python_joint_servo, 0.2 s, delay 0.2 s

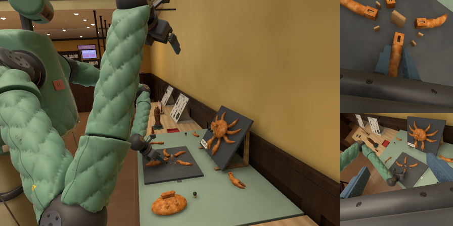R joints 41 43 1 133 -83 86 20, 586 -232 1520, 36 82 -45, 79 -52 -32, 110. L joints 66 38 -118 123 14 -97 -49, 571 157 906, 61 32 -72, 46 -89 0, 22. Torso joints 910. Camera 527 -973 1469, 9 97 -24, 99 -11 -6
right.servo_j([0.720, 0.747, 0.012, 2.324, -1.449, 1.506, 0.352])
right.gripper.move(0.110)
left.servo_j([1.160, 0.659, -2.052, 2.150, 0.246, -1.686, -0.860])
left.gripper.move(0.022)
torso.move(0.910)

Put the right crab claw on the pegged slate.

left.servo_j([1.147, 0.654, -2.056, 2.130, 0.234, -1.674, -0.856])
left.gripper.move(0.020)
